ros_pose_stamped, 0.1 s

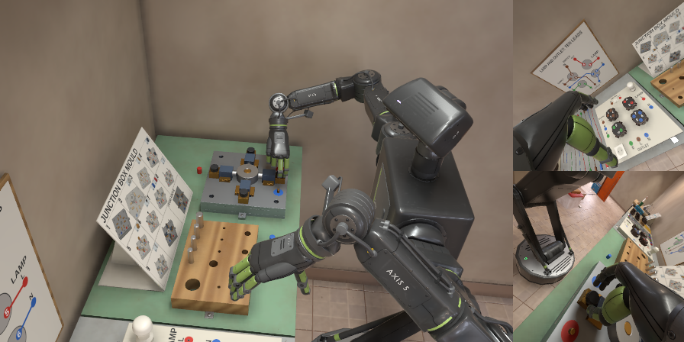R 351 -396 97, 1 1 -100, -12 99 1, 37, tips 15 21 125, 24 72 125, 6 73 126, -10 41 65, -21 39 58. L 351 389 471, 0 0 -100, -100 0 0, 96, tips 15 12 123, 21 -106 124, 4 -106 125, -13 -107 122, -28 -104 102. Base. Camera 349 936 1173, 5 -77 -63, -100 -9 3
right_pose: {position: {x: 0.3507, y: -0.3955, z: 0.0966}, orientation: {x: -0.061, y: 0.998, z: 0.005, w: 0.003}}
right_gripper: {position: 0.0368}
right_thumb: {thumb_x: 0.0151, thumb_y: 0.0205, thumb_z: 0.1245}
right_index: {index_x: 0.0239, index_y: 0.0721, index_z: 0.1252}
right_middle: {middle_x: 0.0060, middle_y: 0.0725, middle_z: 0.1255}
right_ring: {ring_x: -0.0098, ring_y: 0.0406, ring_z: 0.0649}
right_little: {little_x: -0.0210, little_y: 0.0392, little_z: 0.0584}
left_pose: {position: {x: 0.3514, y: 0.3886, z: 0.4710}, orientation: {x: 0.707, y: -0.707, z: 0.000, w: 0.001}}
left_gripper: {position: 0.0960}
left_thumb: {thumb_x: 0.0150, thumb_y: 0.0120, thumb_z: 0.1231}
left_index: {index_x: 0.0211, index_y: -0.1057, index_z: 0.1242}
left_middle: {middle_x: 0.0040, middle_y: -0.1062, middle_z: 0.1253}
left_ring: {ring_x: -0.0126, ring_y: -0.1069, ring_z: 0.1215}
left_little: {little_x: -0.0282, little_y: -0.1044, little_z: 0.1022}
base: {forward: 0.0000, left: 0.0000, turn_left: 0.000}

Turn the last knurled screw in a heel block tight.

right_pose: {position: {x: 0.3513, y: -0.3960, z: 0.0967}, orientation: {x: -0.105, y: 0.994, z: 0.005, w: 0.004}}
right_gripper: {position: 0.0372}
right_thumb: {thumb_x: 0.0151, thumb_y: 0.0203, thumb_z: 0.1242}
right_index: {index_x: 0.0238, index_y: 0.0719, index_z: 0.1251}
right_middle: {middle_x: 0.0059, middle_y: 0.0731, middle_z: 0.1256}
right_ring: {ring_x: -0.0098, ring_y: 0.0405, ring_z: 0.0663}
right_little: {little_x: -0.0207, little_y: 0.0393, little_z: 0.0587}
left_pose: {position: {x: 0.3522, y: 0.3887, z: 0.4708}, orientation: {x: 0.707, y: -0.707, z: 0.000, w: 0.001}}
